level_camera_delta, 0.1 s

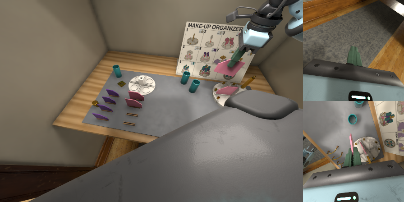R 320 250 353, -2 100 0, 43 0 90, 3. L -125 901 -436, 34 57 -74, -91 0 -42, 0. Base. Head -25 56. Camera 1289, 0 83 56, 100 0 0

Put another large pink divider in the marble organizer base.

R555490523500550499497 L500500500500500500501 B500500500
